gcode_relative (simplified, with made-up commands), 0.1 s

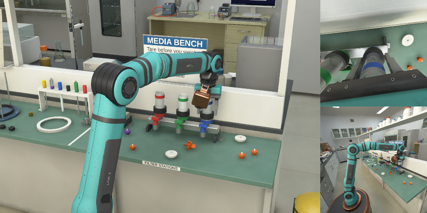R 748 -237 125, 0 0 -100, 9 -100 0, 63. Camera -781 -561 796, 87 31 -38, 33 -94 -1

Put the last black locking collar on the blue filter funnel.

G91 G1 X0.4 Y-0.4 Z0.0 A0.0 B0.0 C11.4 S74.0
